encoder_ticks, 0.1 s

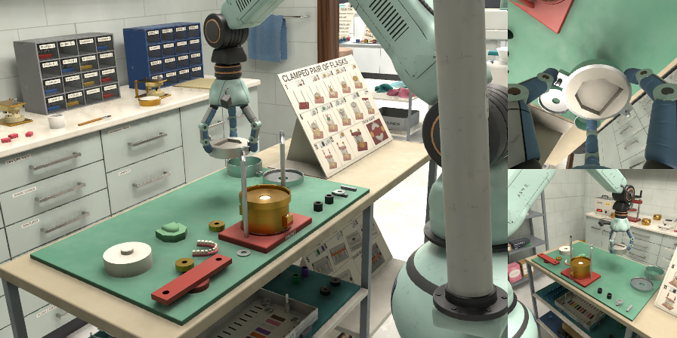R joints 9 28 88 1 56 -15, 533 -88 152, 1 0 -100, 100 9 1, 96, tips 0 -58 147, 49 27 147, -47 26 147. Torso joints 290. Base. Camera -246 839 499, 58 -75 -32, -80 -60 -4
2154,2371,3048,2063,2688,1874,96,0,-58,147,49,27,147,-47,26,147,290,0,0,2048

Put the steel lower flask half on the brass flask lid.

2137,2276,3121,2063,2714,1905,81,0,-36,145,15,9,140,-14,9,139,290,0,0,2048
